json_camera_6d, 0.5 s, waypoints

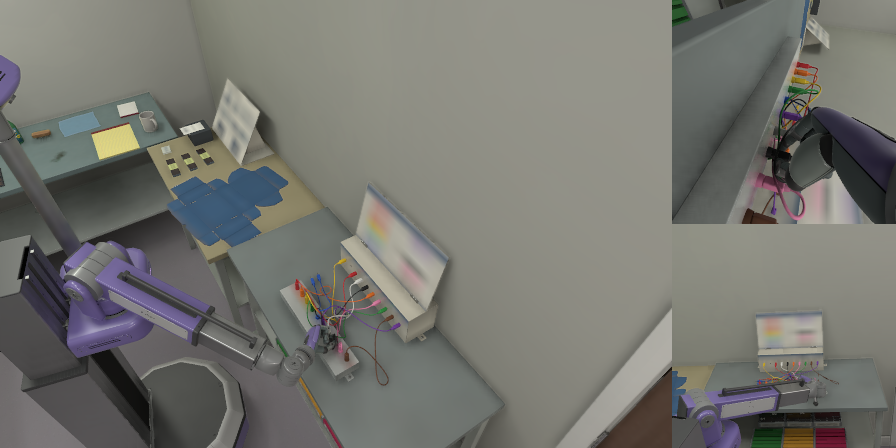R -11 383 1508, 82 13 56, -31 -72 62, 0, tips 14 37 120, 18 63 122, 7 34 77, -8 30 73, -18 32 65. Base. Camera 1392, -3 -71 -70
{"arm": {"position": [-0.011, 0.383, 1.508], "rotation": [-0.486, 0.681, 0.547, -0.310, -0.720, 0.620], "gripper": 0.000, "thumb": [0.014, 0.037, 0.120], "index": [0.018, 0.063, 0.122], "middle": [0.007, 0.034, 0.077], "ring": [-0.008, 0.030, 0.073], "little": [-0.018, 0.032, 0.065]}, "base": [0.000, 0.000, 0.000]}

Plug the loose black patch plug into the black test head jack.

{"arm": {"position": [-0.010, 0.384, 1.508], "rotation": [-0.487, 0.681, 0.548, -0.310, -0.720, 0.621], "gripper": 0.014, "thumb": [0.017, 0.022, 0.123], "index": [0.015, 0.067, 0.123], "middle": [0.006, 0.036, 0.087], "ring": [-0.009, 0.031, 0.078], "little": [-0.018, 0.032, 0.071]}, "base": [0.000, 0.000, -0.001]}
